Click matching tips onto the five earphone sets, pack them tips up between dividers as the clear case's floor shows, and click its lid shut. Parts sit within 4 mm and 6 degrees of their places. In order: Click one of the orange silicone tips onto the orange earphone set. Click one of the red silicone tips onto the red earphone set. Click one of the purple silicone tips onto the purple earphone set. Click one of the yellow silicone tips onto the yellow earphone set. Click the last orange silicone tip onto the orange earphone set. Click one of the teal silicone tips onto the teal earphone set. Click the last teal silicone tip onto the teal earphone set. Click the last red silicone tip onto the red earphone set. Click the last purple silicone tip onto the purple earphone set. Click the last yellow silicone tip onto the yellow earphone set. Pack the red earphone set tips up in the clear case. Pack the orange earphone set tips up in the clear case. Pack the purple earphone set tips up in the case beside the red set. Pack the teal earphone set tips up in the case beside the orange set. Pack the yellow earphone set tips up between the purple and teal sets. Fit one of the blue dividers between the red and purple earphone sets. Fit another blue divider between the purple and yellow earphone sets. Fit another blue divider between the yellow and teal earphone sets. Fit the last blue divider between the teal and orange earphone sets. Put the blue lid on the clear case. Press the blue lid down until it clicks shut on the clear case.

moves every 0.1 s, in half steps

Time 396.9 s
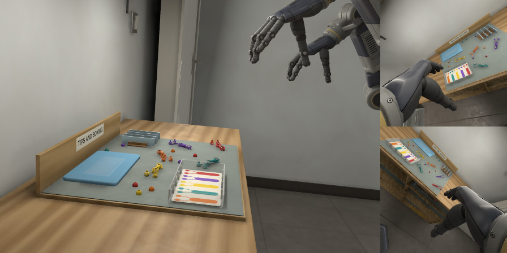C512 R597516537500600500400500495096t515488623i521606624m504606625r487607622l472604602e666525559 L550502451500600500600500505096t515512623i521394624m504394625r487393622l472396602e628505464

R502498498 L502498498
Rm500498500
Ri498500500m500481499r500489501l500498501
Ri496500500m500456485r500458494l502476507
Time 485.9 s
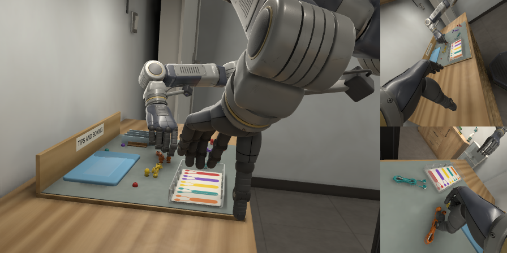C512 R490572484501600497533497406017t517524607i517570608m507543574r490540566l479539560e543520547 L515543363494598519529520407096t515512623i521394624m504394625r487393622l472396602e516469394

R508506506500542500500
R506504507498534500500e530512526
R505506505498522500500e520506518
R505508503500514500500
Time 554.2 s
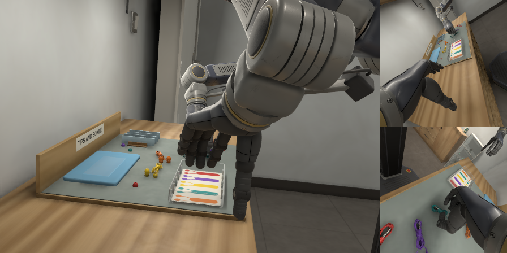C512 R516573502500600500522500403011t517529606i518565607m507544574r490541566l479539559e568512570 L515543363494598519529520407096t515512623i521394624m504394625r487393622l472396602e516469394

hold
hold
R500500500
R500500500500502500500t501502500i500498500
R498498500500510500500r500500499
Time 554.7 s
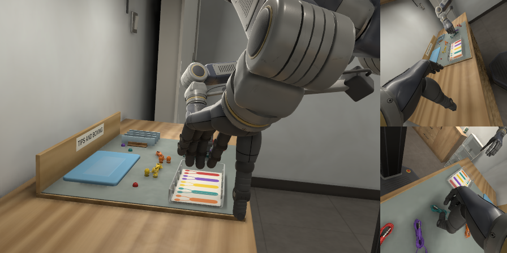C512 R515572502500600500522500402011t517529606i518565607m507544574r490541566l479539560e568512571 L515543363494598519529520407096t515512623i521394624m504394625r487393622l472396602e516469394

R492498502500522500500t500502500
R484496504500538502500t500502499i500498499
R479496507498552502500t500501500i500499500e529500512
R477496507498558500500t500501499i500498499l500500499e530492514
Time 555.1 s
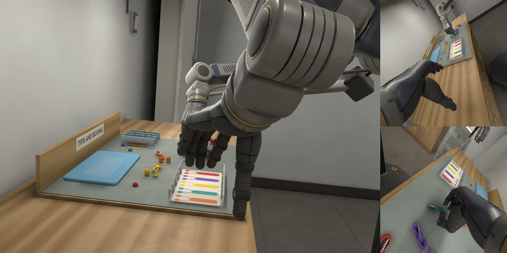C512 R512572502500600499495499400007t518532606i518563607m507544574r490540566l479539560e573512573 L515544363494598519529520407096t515512623i521394624m504394625r487393622l472396602e516469394

R475494508498560500500t500498501i500501501l500501500e525488513
R475494508498560502500t500499501i500501501l500501500
R475494506498560502500i500501501r500500501
R477494505498560500500
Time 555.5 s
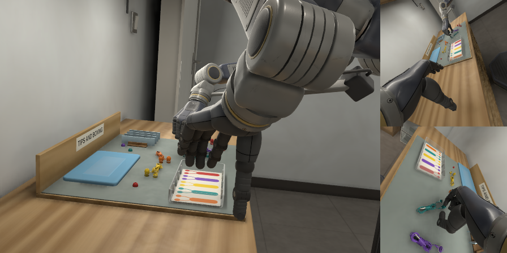C512 R506571504498600499451498413008t518531607i518563608m507544574r490540566l479540559e578509575 L515543363494598519529520407096t515512623i521394624m504394625r487393622l472396602e516469394

R479494505498558500500l500499500e499468506
R480496504498548500500
R484496504498538500500
R490496502498528500500
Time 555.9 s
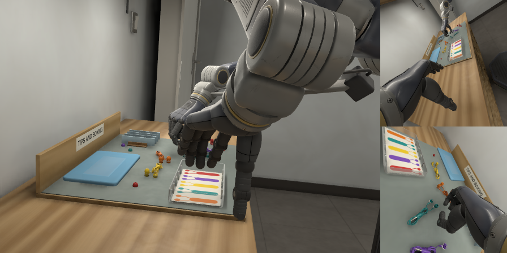C512 R501570505498600499423497436008t518531607i518563608m507544574r490540566l479539560e577504576 L515543363494598519529520407096t515512623i521394624m504394625r487393622l472396602e516469394

R494496501498518500500
R498498500500510500500
hold
hold
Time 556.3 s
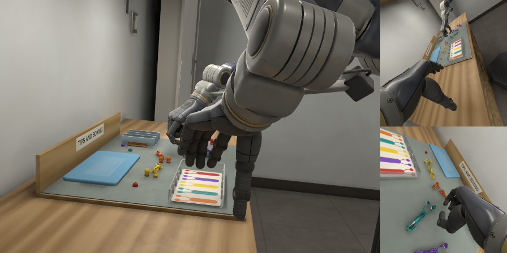C512 R500570505497600498417497444008t518531607i518563608m507544574r490540566l479539560e577505576 L515543363494598519529520407096t515512623i521394624m504394625r487393622l472396602e516469394

hold
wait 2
R506504492t500505500i500495500e493498497
R511508483
R512510479i501495500
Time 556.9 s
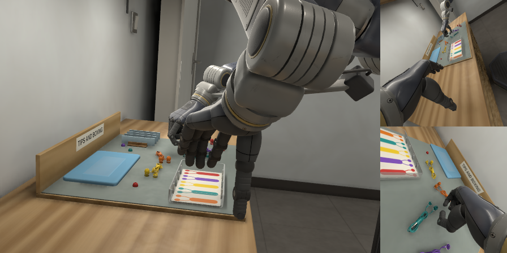C512 R501571504497600498417497444003t518534607i518560608m507544574r490540566l479539560e576505575 L515543363494598519529520407096t515512623i521394624m504394625r487393622l472396602e516469394

R512508481i501495500
R508504490t500501500i501495500
Rt500501500i500495500
R502500500t500502500i500495500
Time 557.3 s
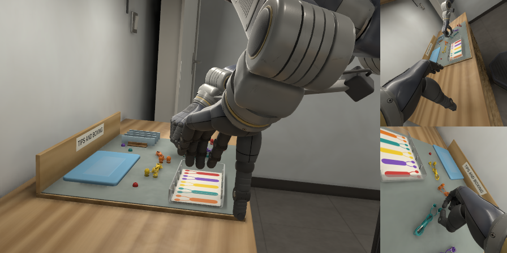C512 R502572501498600498417497444000t518536607i519554608m507544574r490540566l479539560e576507575 L515543363494598519529520407096t515512623i521394624m504394625r487393622l472396602e516469394

Rt500503500
Rt500503500m499500501
Rt500505499
R502498500t500505499
Rt500504497i501495497m500500499r500500499
R502500500t500502498i501497498m500500497r500500497l501500498
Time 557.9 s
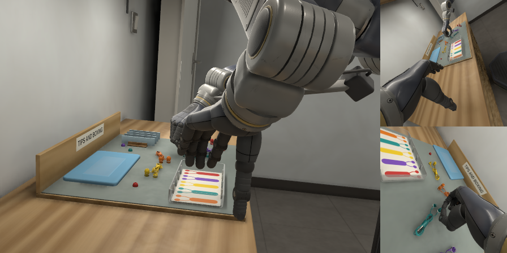C512 R502572501498600498417497444000t517540607i519552609m506544574r490540566l479539560e576507575 L515543363494598519529520407096t515512623i521394624m504394625r487393622l472396602e516469394

R502506500l501500497
R502512500m500500497r500500497
R502512500m500500497r500500497l500501498
R502512502t501505497i501495497r500501498
